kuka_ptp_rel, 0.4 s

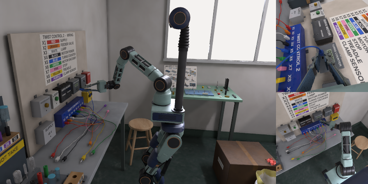R joints 23 52 -13 102 -68 -90 118, 657 -91 258, 78 63 0, 0 0 100, 15. Torso joints 382. Base. Camera 44 1430 744, 11 -95 -30, -99 -12 2

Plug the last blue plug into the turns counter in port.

PTP_REL {A1 0.14, A2 1.91, A3 0.51, A4 -4.08, A5 0.38, A6 1.18, A7 1.87}
GRIP(0.0)
